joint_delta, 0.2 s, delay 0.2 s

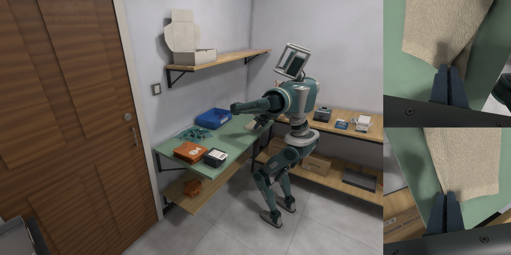R joints 68 60 -114 139 18 -70 -3, 330 -191 29, 48 7 -87, 86 17 48, 2. L joints 70 11 -112 121 37 -98 38, 316 17 30, 47 9 -88, -86 -16 -48, 3. Torso joints 391. Base. Camera -563 1365 806, 73 -53 -43, -61 -79 -7

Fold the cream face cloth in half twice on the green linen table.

R500500500500499500501498 L501503499502499500500498 B500500500
